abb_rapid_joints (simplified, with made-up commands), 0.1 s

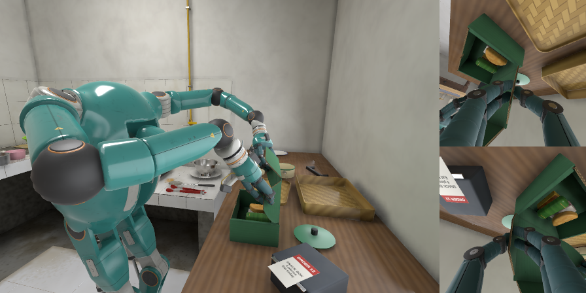R joints 73 52 -57 107 56 -66 -64, 562 -77 164, 51 32 -80, -67 73 -13, 0, tips 0 -7 145, 12 8 146, -12 8 146. L joints 88 78 -88 101 -63 34 72, 544 200 167, 33 -56 -76, 73 66 -17, 0, tips 0 8 145, 12 -5 146, -12 -7 147. Torso joints 472. Base. Camera 596 -640 436, -28 93 -22, 96 29 0
T_ROB_R: MoveAbsJ [72.5,51.6,-56.9,106.6,56.5,-65.6,-64.3], v10, fine, tool0;
T_ROB_R: g_MoveTo 0.0;
T_ROB_R: Set_thumb [0.0,-7.1,144.9];
T_ROB_R: Set_index [11.5,7.6,145.8];
T_ROB_R: Set_middle [-11.5,8.2,145.8];
T_ROB_L: MoveAbsJ [87.9,77.8,-87.8,100.7,-63.0,33.8,71.8], v10, fine, tool0;
T_ROB_L: g_MoveTo 0.0;
T_ROB_L: Set_thumb [0.0,8.2,144.5];
T_ROB_L: Set_index [11.5,-5.0,146.1];
T_ROB_L: Set_middle [-11.5,-7.3,147.0];
Set_torso [471.9];
Set_base [0.0,0.0,0.0];

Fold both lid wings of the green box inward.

T_ROB_R: MoveAbsJ [72.3,48.7,-55.8,108.0,52.9,-70.8,-50.8], v150, fine, tool0;
T_ROB_R: Set_thumb [0.0,10.5,135.5];
T_ROB_R: Set_index [11.5,-4.7,140.3];
T_ROB_R: Set_middle [-11.5,-4.3,140.3];
T_ROB_L: MoveAbsJ [91.2,78.7,-93.1,105.8,-70.3,26.7,90.2], v300, fine, tool0;
T_ROB_L: Set_thumb [0.0,-8.7,135.6];
T_ROB_L: Set_index [11.5,6.8,139.9];
T_ROB_L: Set_middle [-11.5,7.6,140.1];
Set_base [-0.2,0.1,0.0];
